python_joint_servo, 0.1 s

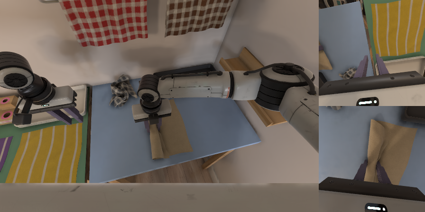R joints 73 7 -99 86 73 -78 -110, 403 26 16, 0 0 -100, 22 -98 0, 34. L joints 90 71 -105 121 78 -75 65, 392 316 110, 8 2 -100, -22 98 0, 30. Torso joints 376. Base. Head 0 56. Camera 141 0 573, 56 0 -83, 0 -100 0
right.servo_j([1.266, 0.124, -1.736, 1.504, 1.275, -1.358, -1.923])
right.gripper.move(0.034)
left.servo_j([1.570, 1.230, -1.826, 2.107, 1.361, -1.312, 1.131])
left.gripper.move(0.030)
torso.move(0.376)
base.move(0.000, 0.000, 0.000)
head.move(0.000, 0.976)

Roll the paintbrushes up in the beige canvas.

pass
